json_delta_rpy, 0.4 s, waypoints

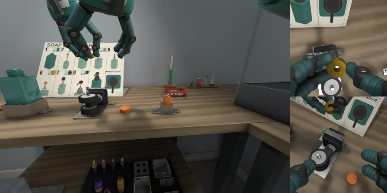R 388 238 182, 43 59 -68, 86 -50 11, 60, tips 0 -39 145, 12 38 146, -12 39 146. L 437 343 185, 42 -4 -90, 30 -94 18, 16, tips 0 16 145, 12 -16 146, -12 -16 146. Base. Head 24 17. Camera 180 38 147, 88 39 -29, 40 -91 0

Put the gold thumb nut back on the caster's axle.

{"right": {"position": {"x": 11.4, "y": -74.2, "z": 63.2}, "rotation": {"roll": 2.2, "pitch": 2.2, "yaw": -9.3}, "thumb": {"thumb_x": 0.0, "thumb_y": -0.6, "thumb_z": 0.0}, "index": {"index_x": 0.0, "index_y": 0.7, "index_z": -0.4}, "middle": {"middle_x": 0.0, "middle_y": 0.4, "middle_z": 0.0}}, "left": {"position": {"x": -38.9, "y": -22.4, "z": -43.5}, "rotation": {"roll": 2.2, "pitch": 16.7, "yaw": -1.1}, "grip": 0.01, "thumb": {"thumb_x": 0.0, "thumb_y": -16.8, "thumb_z": -6.7}, "index": {"index_x": 0.0, "index_y": 12.0, "index_z": -4.1}, "middle": {"middle_x": 0.0, "middle_y": 15.9, "middle_z": -6.9}}, "base": {"forward": 0.1, "left": 0.0, "turn_left": 0.0}}
